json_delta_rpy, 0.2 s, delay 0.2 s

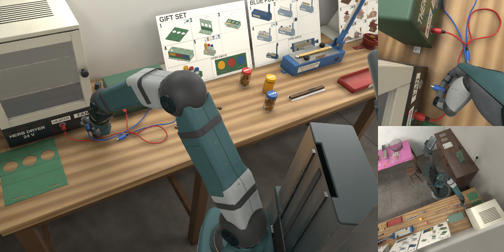R 564 -378 34, 82 -17 -54, -57 -18 -80, 0, tips 17 35 106, 19 56 107, 6 45 63. Base. Camera 208 396 858, 0 -71 -70, -100 -6 6

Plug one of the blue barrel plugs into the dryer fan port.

{"arm": {"position": {"x": 3.2, "y": -6.2, "z": -0.3}, "rotation": {"roll": -1.5, "pitch": 0.4, "yaw": 2.8}}}
